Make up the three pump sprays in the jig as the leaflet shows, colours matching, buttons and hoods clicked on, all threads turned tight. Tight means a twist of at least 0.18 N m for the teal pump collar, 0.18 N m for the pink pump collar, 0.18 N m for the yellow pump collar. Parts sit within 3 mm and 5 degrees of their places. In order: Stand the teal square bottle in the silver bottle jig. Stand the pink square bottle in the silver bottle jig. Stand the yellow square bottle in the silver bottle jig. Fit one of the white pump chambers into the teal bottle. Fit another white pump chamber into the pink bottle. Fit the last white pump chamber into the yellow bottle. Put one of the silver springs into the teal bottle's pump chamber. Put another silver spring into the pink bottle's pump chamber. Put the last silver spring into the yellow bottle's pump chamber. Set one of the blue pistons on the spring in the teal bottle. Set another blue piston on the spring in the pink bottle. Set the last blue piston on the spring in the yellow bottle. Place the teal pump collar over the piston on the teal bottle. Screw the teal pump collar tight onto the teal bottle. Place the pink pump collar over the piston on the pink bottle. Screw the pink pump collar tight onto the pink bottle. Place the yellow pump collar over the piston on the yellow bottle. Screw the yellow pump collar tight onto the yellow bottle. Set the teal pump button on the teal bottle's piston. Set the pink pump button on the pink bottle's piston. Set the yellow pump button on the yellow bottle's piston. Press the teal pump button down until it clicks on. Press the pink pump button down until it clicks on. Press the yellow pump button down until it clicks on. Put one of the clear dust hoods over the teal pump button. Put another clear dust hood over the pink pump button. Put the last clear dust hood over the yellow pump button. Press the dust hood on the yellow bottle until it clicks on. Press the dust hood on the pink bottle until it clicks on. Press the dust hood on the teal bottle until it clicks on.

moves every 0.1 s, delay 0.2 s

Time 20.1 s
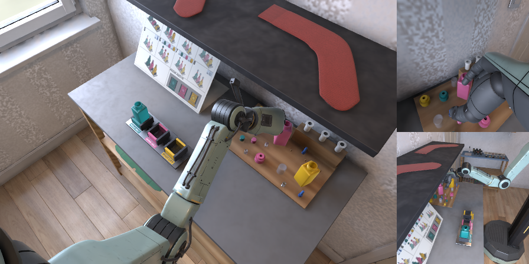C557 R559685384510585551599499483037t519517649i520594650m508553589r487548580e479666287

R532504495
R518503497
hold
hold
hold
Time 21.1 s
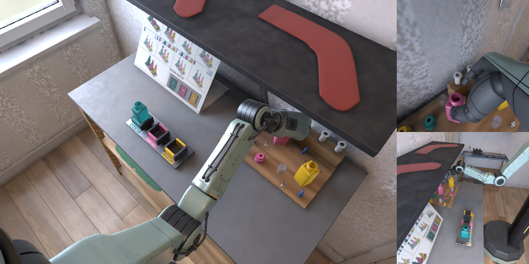C557 R573686382514585550597498476037t519517649i520594650m508553589r487548580e486663290

R501521504
R500517502
R500511501
R500505501
hold
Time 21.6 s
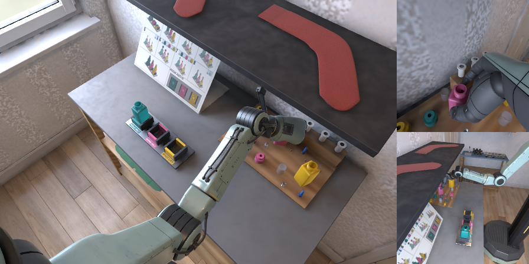C557 R574697385514585550597498477037t519517649i520594650m508553589r487548580e485663290

R500500500
hold
Rt500502500i500498500
Rt500505500i500495500
Rt500505500i500495500
Rt500505500i500495500
Rt500504500i500495500
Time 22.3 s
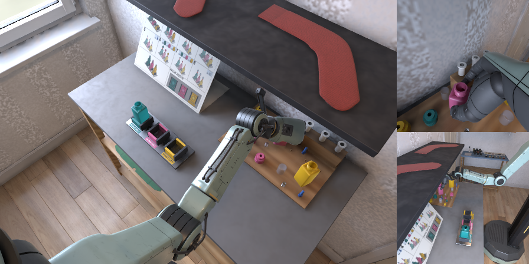C557 R573697385514585551597498477032t519521649i520590650m508553589r487548580e485663290

Rt500504500i500495500
Rt500504500i500495500
Rt500505500i500498500
Rt500503499i500497499
Rt501506499i501493499m500500498r500500498
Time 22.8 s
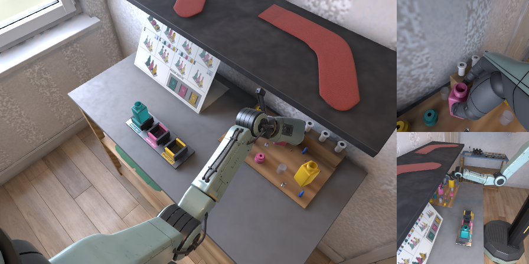C557 R574697385514585551597498477025t519526649i520586650m508553589r487548580e485663290

Rt501509498i502489498m500500496r500500496
hold
R500498500t501511498i501489498m500500496r500500496
R497488500m500500496r500500497
R492478499500499500500m500500496r500500497
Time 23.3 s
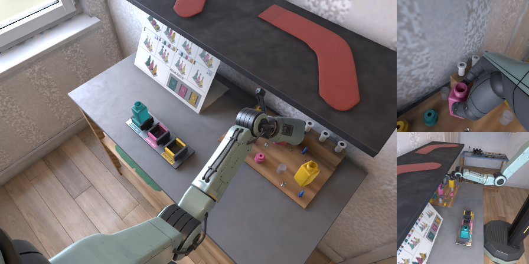C557 R574697385514585550597498477023t520526649i520584650m508553585r487548575e485663290

R477476498499495501500m500500496r500501497
R461479498498490502500
R452483499497486502500m500500497r500501497
R449489500497485501500m500500497r500501497
R448494503497485502500
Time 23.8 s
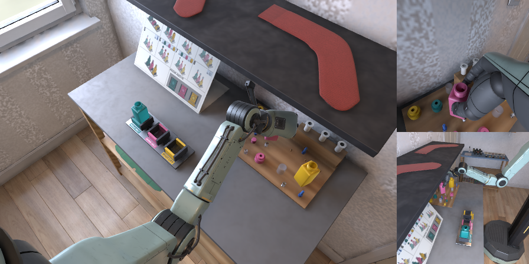C557 R558686384506587550600499490023t520526649i520584650m508553579r487550571e480666286

R448496505497485502500t500511498m500501498r500501498
R448497506497484502500
R448498507497484502500
R448498507497485502500
R447499507497485503500
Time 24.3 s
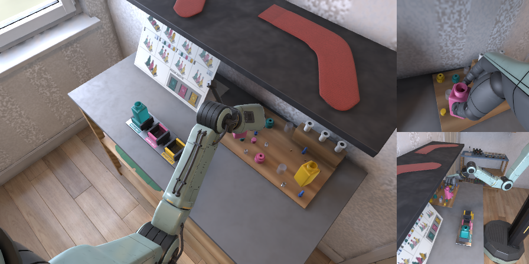C557 R529683386491589544598501518024t519526649i520584650m508554576r486551567e471670281

R448499508497485503500
R448499508497485502500
R447499508497485502500
R447499508497485502500
R448500508497485503500
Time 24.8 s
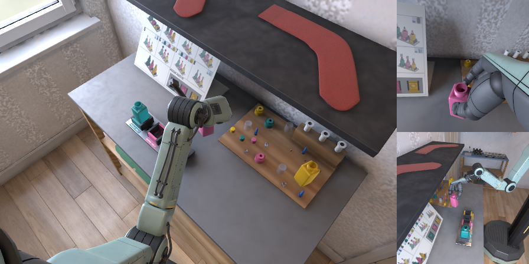C557 R502683389478591535591506542024t519526649i520584650m508554576r486551567e466671280

R448500508497485503500
R448501508497485502500
R449503508498486502500
R456506506499490502500
R467507504
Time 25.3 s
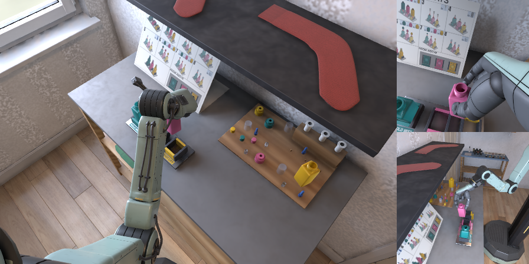C557 R470683394466592522574512566024t519526649i520584650m508554576r486551567e460670283

R482504502500499501500
R495501501
hold
hold
R500502500
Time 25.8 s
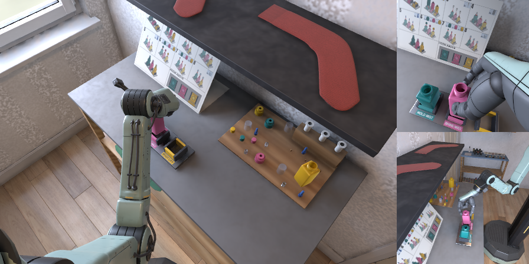C557 R461685395464591520571513569024t519526649i520584650m508554576r486551567e457671283

R500505501
R500506501499500499500
R500505502
R500503504
R500502506
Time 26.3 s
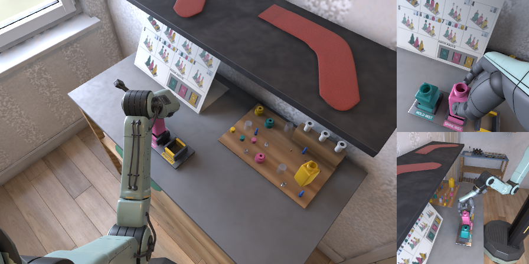C557 R461687395465592519571513569024t519526649i520584650m508554576r486551567e457671283

R500502504501501500500
R500504500502501500500
R501508494506500500500
R501512489510500500500
R501515484513500500500
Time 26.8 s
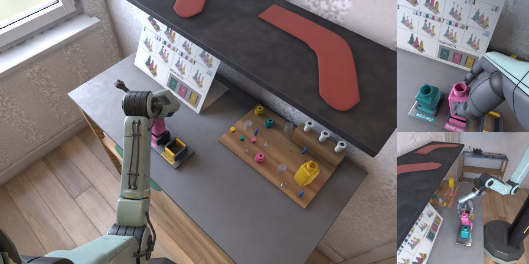C557 R461689397465591521572512569024t519526649i520584650m508554576r486551567e457671283

R501515483514500500500
R500511489510500500500
R500507496
hold
hold
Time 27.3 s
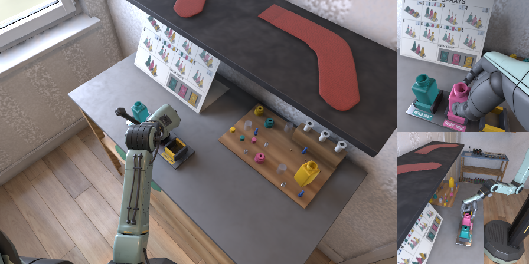C557 R461696390465585538572498570024t519526649i520584650m508554576r486551567e456676263

hold
hold
hold
R500501500t501508499i501492499r500501500
Rt500503500i500497500r500501500
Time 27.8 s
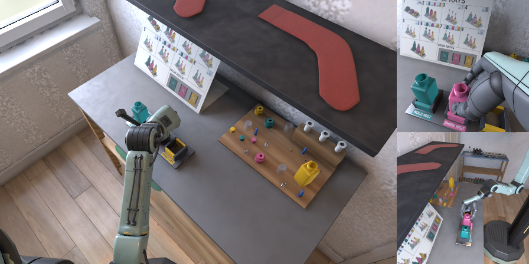C557 R461696391465585538572498570024t519526649i520584650m508554576r486551567e456676263

Rt500499500i500501500r500499500
Rr500499500
Rt500499500
R500497500i500501500
R500487499t500497500i500503500
R503477497t500494500i500507500m500499504r500499503
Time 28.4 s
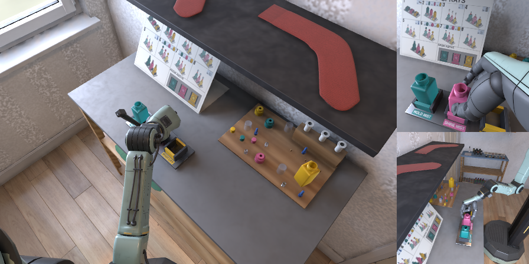C557 R461696391465585538572498570027t519524649i519586650m508554576r487551567e456676263

R516477491499501500500t500493500i500508500m500499507r500499506
R529483484499502500500t500496500i500505500m500500507r500498509
R541489481499503499500m500500507r500499507
R548494481498504499500m500500506r500499505
R550497482498504499500m500499505r500500503
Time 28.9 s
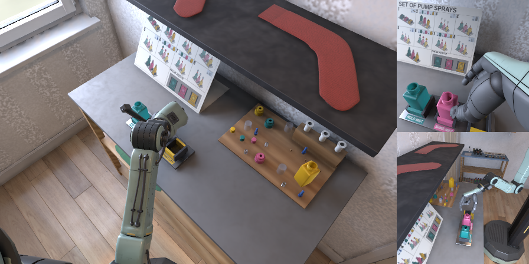C557 R470686386466586538573499568037t519518649i519594650m508553583r487549575e457676263

R550499483498504498500m500500503
R550500483499504498500
R550499482499504499500
R550500482498504499500
R550500483498504498500
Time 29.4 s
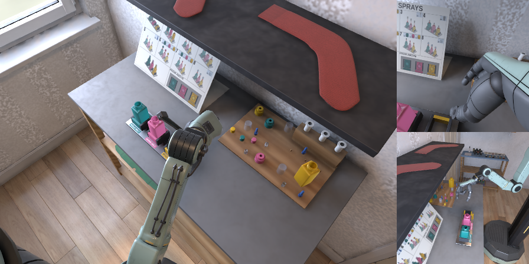C557 R501685374471587539578499562037t519517649i519594650m508553589r487548579e462676261

R550500483498504498500
R550499482498505498500
R550499482498505498500
R550499482498504499500
R550499483499504499500
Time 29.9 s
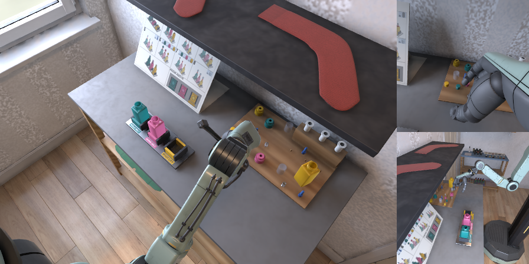C557 R529685364476589538583499556037t519517649i519594650m508553589r487548579e469675264

R550500483499505498500
R550500483498505498500
R550499483498504498500
R550499482498504498500
R551500482498504498500
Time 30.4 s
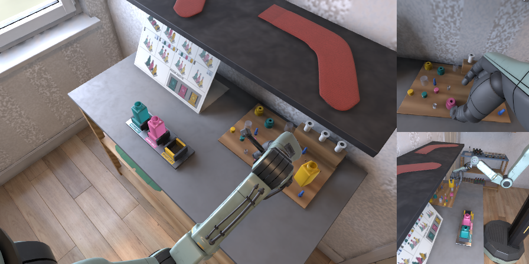C557 R557685355480591537587499550037t519517649i519594650m508553590r487548579e482671268

R550500482498504499500
R548501483499504499500
R542502485499503498500
R532503488
R517502494
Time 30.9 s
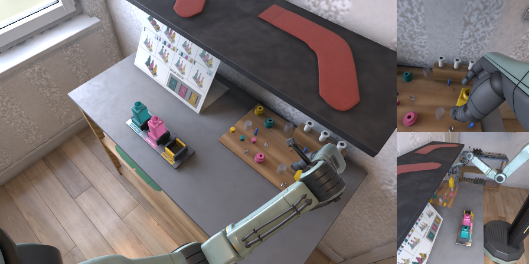C557 R581685346483592536589499545037t519517649i519594650m508553590r487548579e494667270

R505500499
hold
hold
hold
hold
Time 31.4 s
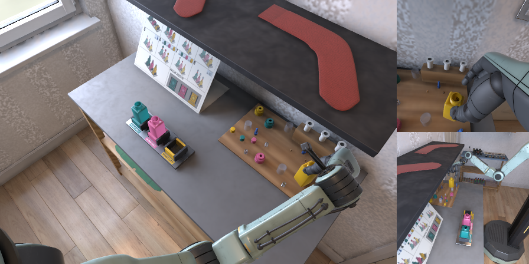C557 R588686344484592536590498544037t519517649i519594650m508553590r487548579e499664270

R499508502500501500500
R498517504500502500500
R497521504
R498520503
R499516501
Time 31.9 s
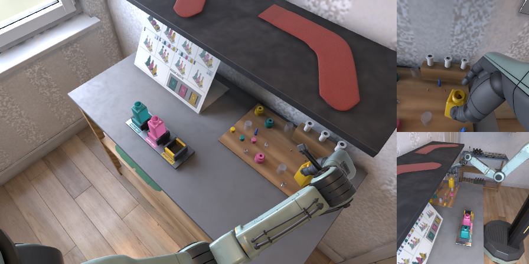C557 R587692345485592536591498542037t519517649i519594650m508553590r487548579e497665270

R500511500
R500506500
hold
hold
hold
